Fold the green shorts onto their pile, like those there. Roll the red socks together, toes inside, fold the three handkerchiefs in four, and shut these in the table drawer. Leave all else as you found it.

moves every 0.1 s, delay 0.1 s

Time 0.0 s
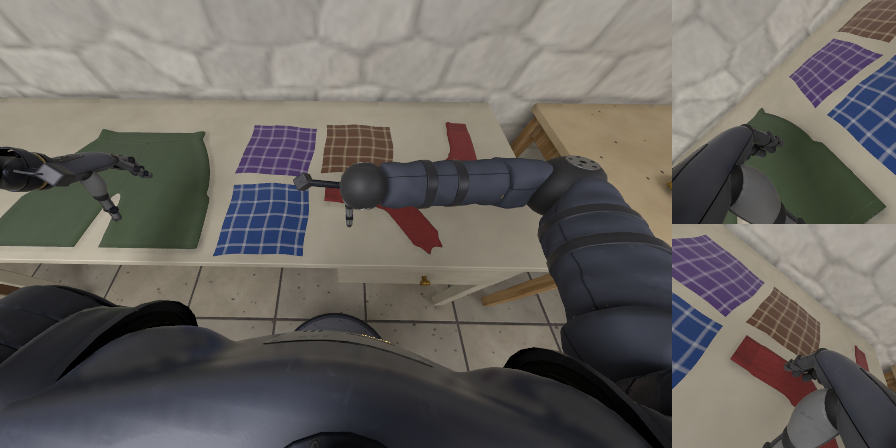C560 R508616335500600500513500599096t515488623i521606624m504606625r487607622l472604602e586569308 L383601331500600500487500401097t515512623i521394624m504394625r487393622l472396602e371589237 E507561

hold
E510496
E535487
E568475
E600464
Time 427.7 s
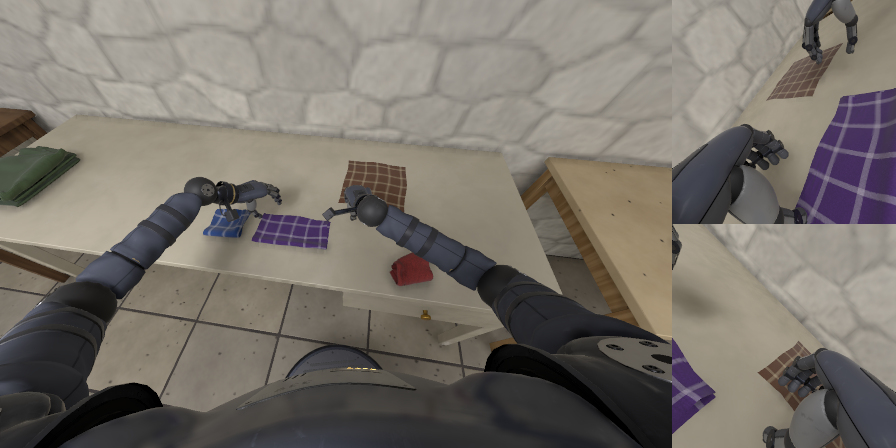C554 R513644372497597522486478596052t514514624i521580626m504580625r487580622l473583610e585610291 L442645373514598513423519438065t514493624i521414625m504414625r487413622l472412609e389597280 E495555

R529499504497500500500t501498500i500502500m500502500r500502500l500502500 L505500494497512502500t501503500
R529500504497500499500r500502500 L506500494498512503500t500504500i500496500m500496500r500496500l500496499
R529500504497501499500t500498500i500502500m500502500r500502500l500502500 L506500493499511503500t500504500m500497500r500497500
R529499505498501500500r500502500 L507500493499511502500t500504500i500496500m500496500r500496500l500497499
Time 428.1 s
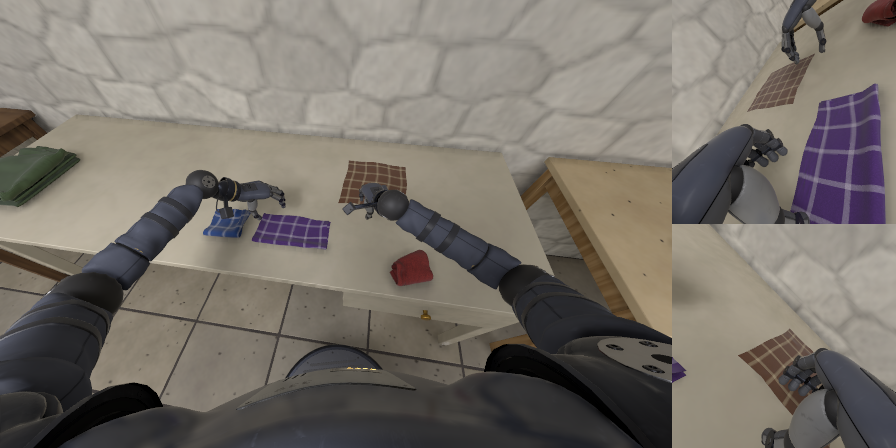C554 R526644373498598518487482598056t515512624i521582626m504582625r487583622l472585609e593606289 L444646370512599507413514452074t515497624i521409625m504409625r487408622l472407608e391596283 E495555

R528499505498501500500t500498500i500502500m500502500r500502500l500502500 L508500493499512502500t500504500r500497500l500497499
R529500505497501499500 L510501493500512502500t500504500i500496500m500496500r500496500l500497499
R527500505 L510502493500512502500t500504500i500497500m500496500r500496500l500497499
R517500503499500500500t500499500 L511502493499512502500t500503500i500496500m500496500r500496500l500497499
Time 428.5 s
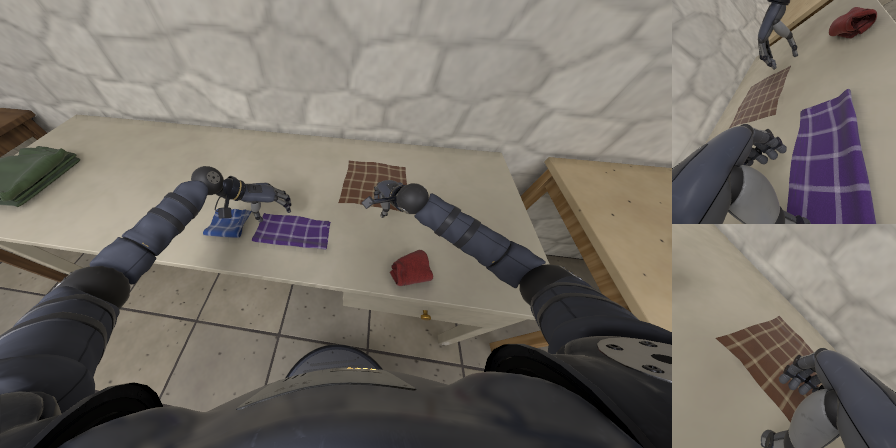C554 R538644375498599515488485598059t515510624i521584626m504584625r487584622l472587609e600602287 L448646367510599505406511469084t515502624i521404625m504404625r487404622l472404606e393595286 E495555

L511502493499512502500t500504500i500496500m500496500r500496500l500497498
L511503492499511503500m500497500l500497498
L511503493499511503500t500504500i500497500m500496500r500497500l500497498
L512503494499512502500i500497500r500497500l500499500
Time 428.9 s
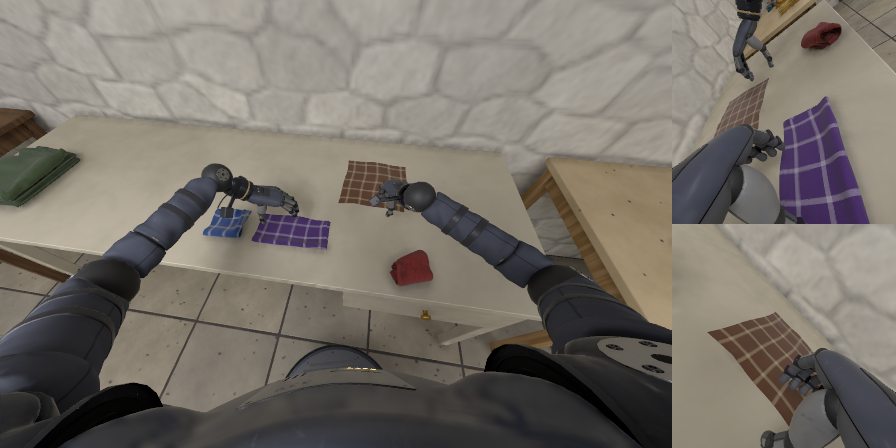C554 R540644375498599514488486598060t515509624i521584626m504584625r487584622l472587609e601602287 L453647363507600502401507486093t515507624i521399625m504400625r487399622l472400604e397595290 E495555

L512504494499512502500t500503499i500497499m500496500r500496500l500499500
L511505494499512502500l500499499
L510507495500511502500t500504499i500497499m500496500r500496500l500496498
L510516496500510502500
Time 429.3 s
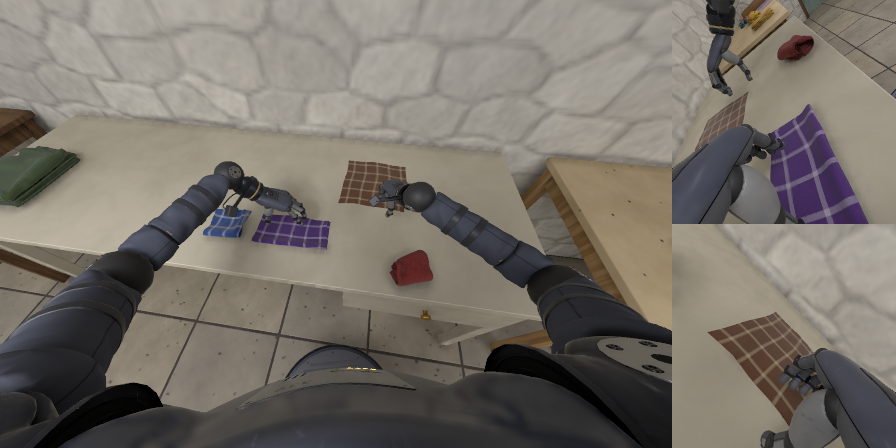C554 R540644375498599514488486598060t515509624i521584626m504584625r487584622l472587609e601602287 L458650361504600500400504504097t515510623i521399626m504395625r487395622l472399604e402595293 E495555

L508525496500509502500
L505522497
L502512499
L500507500500500500500
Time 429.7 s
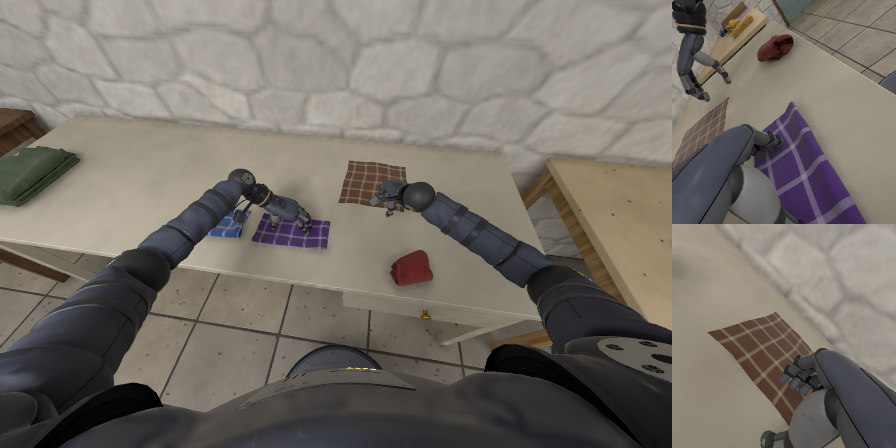C554 R540644375498599514488486598060t515509624i521584626m504584625r487584622l472587609e601602287 L460658360502600500401502512097t515513623i522394624m504394625r487393622l472396602e407597295 E495555

L499506500e500499501
Re502497502 L500503499500496500500
L499501498500493500500
L499502497500491500500
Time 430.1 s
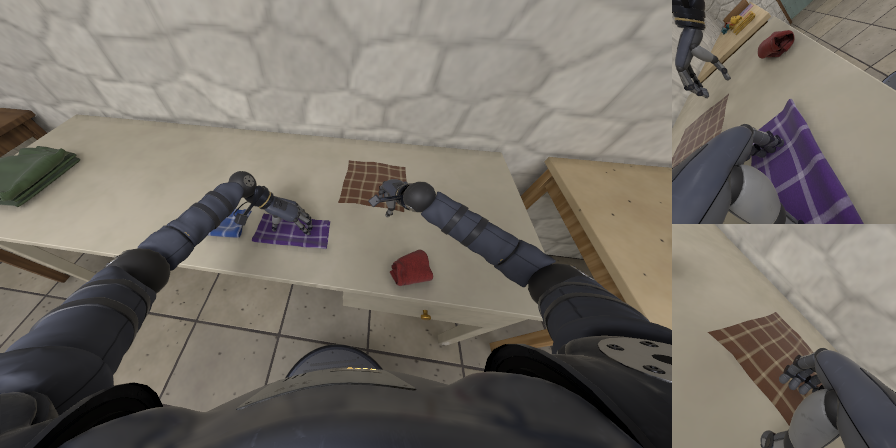C554 R540644375498599514488486598060t515509624i521584626m504584625r487584622l472587609e601601287 L460659360502600500400502507097t514513623i522394624m504394625r487393622l472396602e405597294 E495555

L499502497500489500500t501499500
L499501496500488500500
L498501496500487500500t502499501
L498502496500486500500m500501500
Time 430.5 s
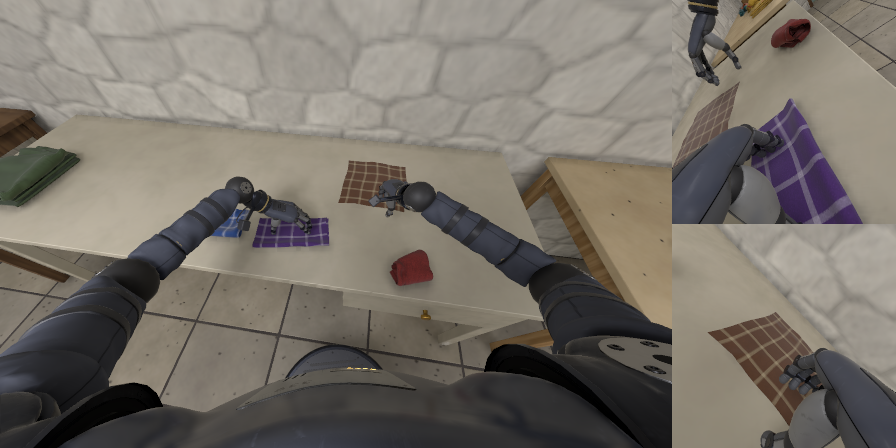C554 R540644375498599514488486598060t515509624i521584626m504584625r487584622l472587609e602601287 L460659358502600500401502490097t514513623i522394624m504393625r487393622l472396602e401599289 E495555

L498501496500486500500t502499501
L498501496500485500500
L497501496500484500500
L496501496500484500500
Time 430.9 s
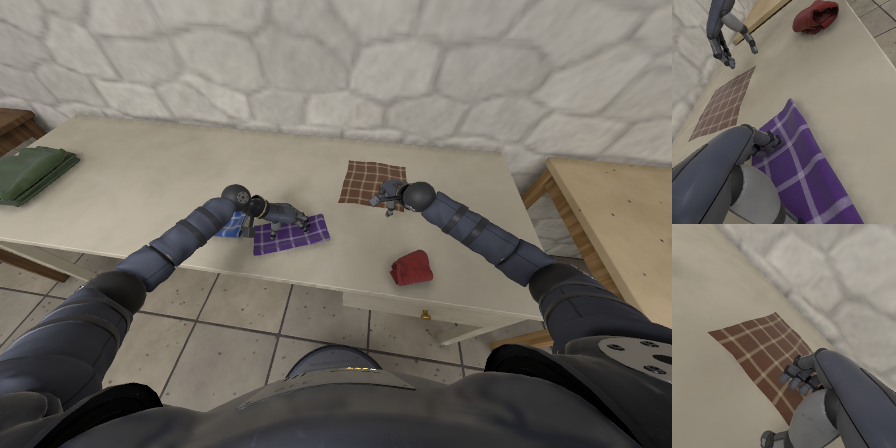C554 R540644375498599514488486598060t515509624i521584626m504584625r487584622l472587609e602601287 L459659357502600501405502468097t515512623i522394624m504393625r487393622l472396602e396600284 E495555

L496501496500484500500
L496502495500483500500m500501501
L495502495500482500500
L494502496499482500500
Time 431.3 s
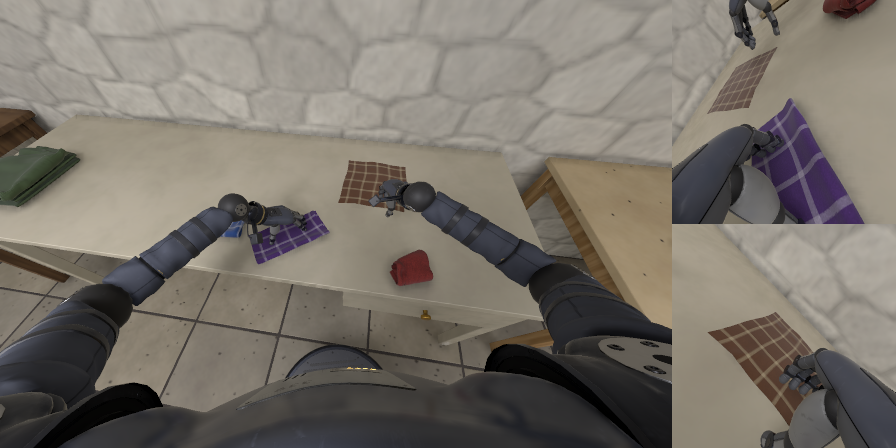C554 R540644375498599514488486598060t515509624i521584626m504584625r487584622l472587609e601601287 L457659355501600502416502446097t515512623i522394624m504393625r487393622l472396602e392602278 E495555

L494502496499482500500
L494502498500483500500m499503500e494502489
L493502499500483500500
L494502500500483500500t501500500
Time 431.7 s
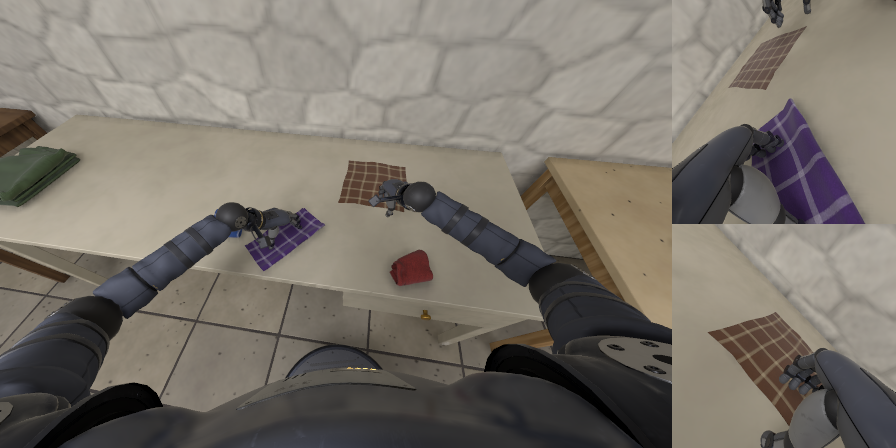C554 R540644375498599514488486598060t515509624i521584626m504584625r487584622l472587609e601601287 L455659354501600502433502426097t515512623i522394624m504394625r487393622l472396602e389603274 E495555

L494502500500483500500
L493502501500483500500
L493502501500484500500
L493502501500485500500
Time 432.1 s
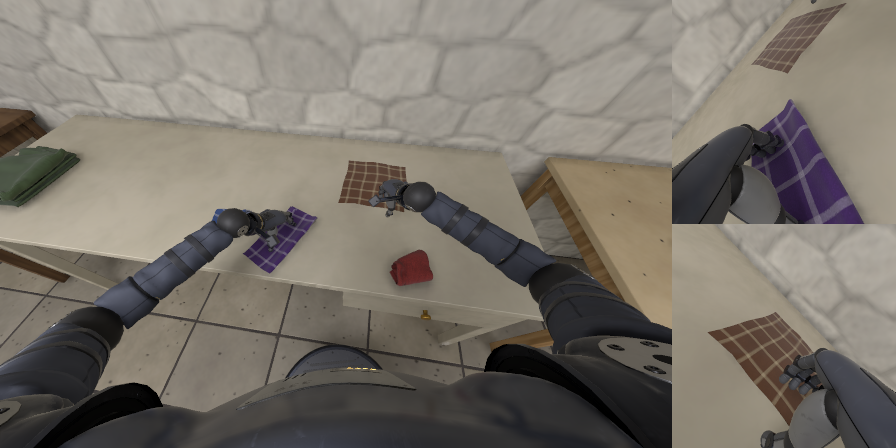C554 R540644375498599514488486598060t515509624i521584626m504584625r487584622l472587609e601601287 L452659355501600502453502412097t515512623i522394624m504395625r487393622l472396602e390606270 E495555

L493502500500485500500m500500501
L493502501500486500500
L493502501500487500500
L494502501500488500500t501499500m500500499
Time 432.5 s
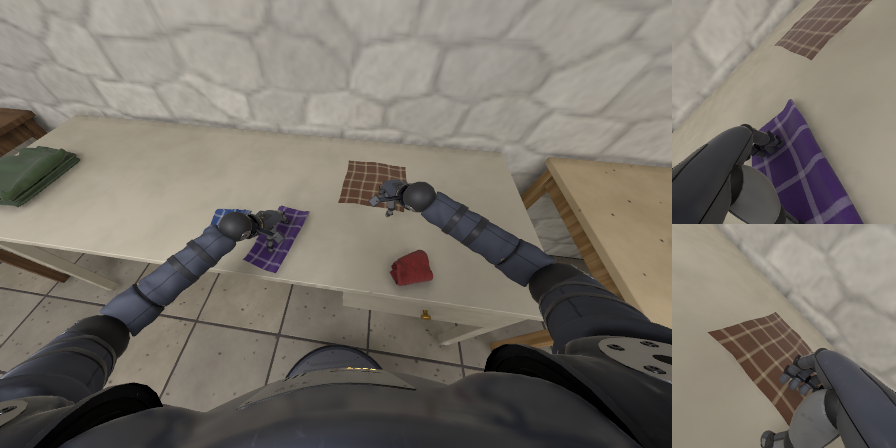C554 R540644375498599514488486598060t515509624i521584626m504584625r487584622l472587609e601601287 L449659356501600502472502404097t516512623i522394624m504394626r487393622l472396602e392609267 E495555

L494502500499489501500m500500499
L494502500499490501500
L495502501500491500500
L497501501500494500500t500499500m500500501
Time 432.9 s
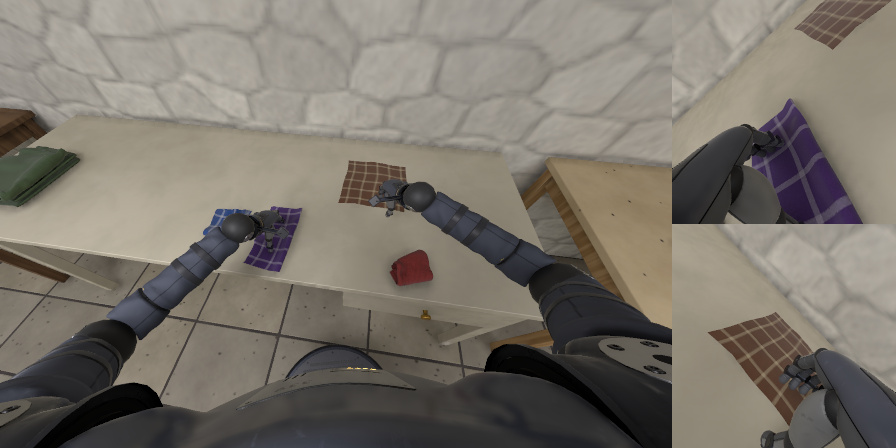C554 R540644375498599514488486598060t515509624i521584626m504584625r487584622l472587609e601601287 L447659356500600502486502401097t516512623i522394624m504394625r487393622l472396602e394611266 E495555

Lt500498500
Lt500498500
Lt500498500
L499502500500500500500t500498500
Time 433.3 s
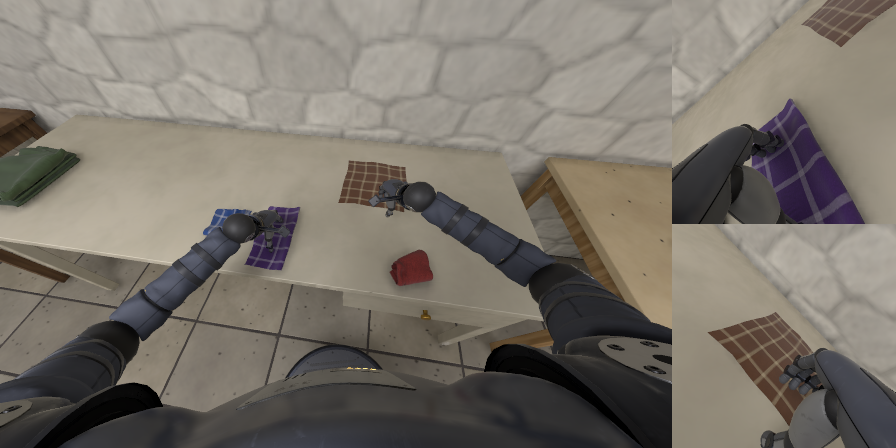C554 R540644375498599514488486598060t515509624i521584626m504584625r487584622l472587609e601601287 L447659356500600502488502401097t516510623i522394624m504393626r487393622l472396602e395612266 E495555

Lm499501500
Lt500498501
R500500501 Lt500499500
Lt499499500
hold
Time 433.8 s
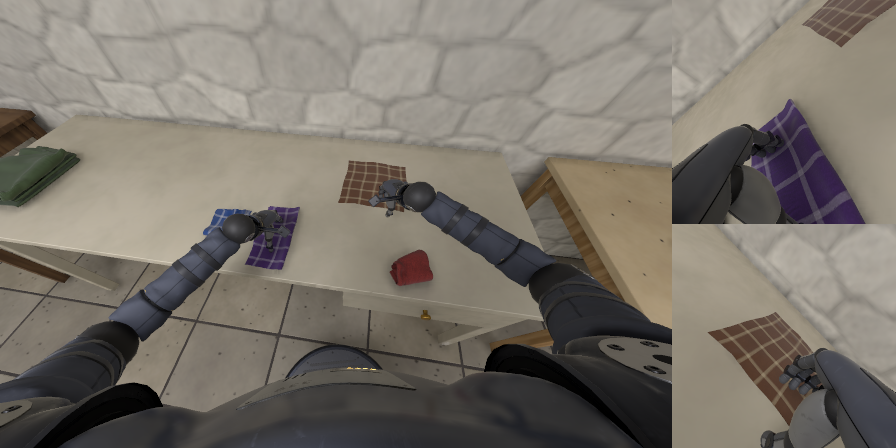C554 R540644375498599514488486598060t515509624i521584626m504584625r487584622l472587609e601601287 L446659356500600502488502401097t516509623i522394624m504394625r487393622l472396602e395612266 E495555

L500498499t499497501i499501501m500502500r500502500l500501500
L499490497501500500500
L499484493504500499500t499497502i500504501m500505500r500504500l500502501
L498485487507501499500t500500501m500503500
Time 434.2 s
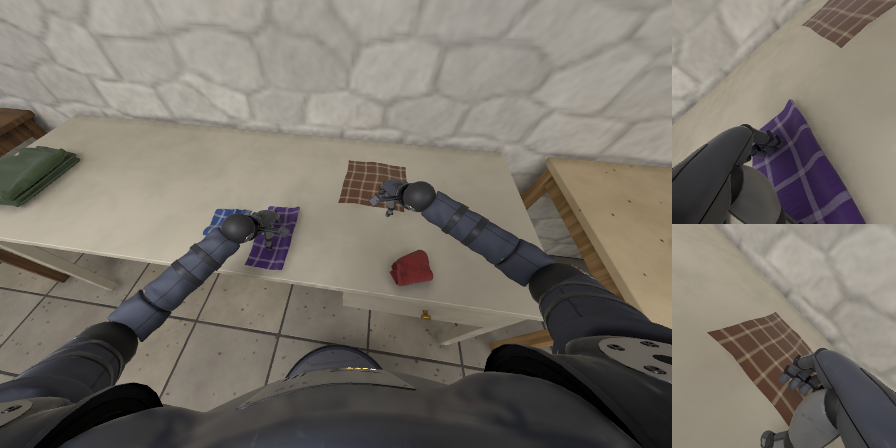C554 R540644375498599514488486598060t515509624i521584626m504584625r487584622l472587609e602601287 L446656355500600504488504401097t515507623i521396624m504396625r487395622l473399604e393611264 E495555

L497490482508501499500t500499501i500504501m500504500r500504500l499500500
L497494479507501499500t500499500r500503500
L497496477506501499500t500498500i500503500m501500500r500504500l500501501e486496476
L496497477506501499500t500495501i500502500m500501500e486494476
